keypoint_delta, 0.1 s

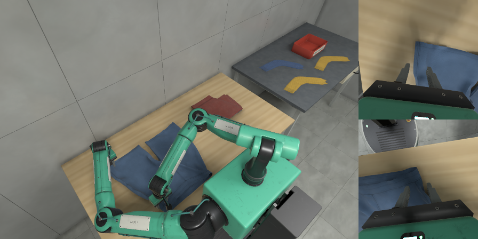R -107 1204 461, 0 100 -1, -74 0 -67, 46. L -424 1207 673, -1 100 0, 73 1 68, 46. Base. Camera 1287, -1 76 65, 100 1 0

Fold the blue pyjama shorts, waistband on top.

R501519499499500501499500500 L499519499500501500500501500 B500500500
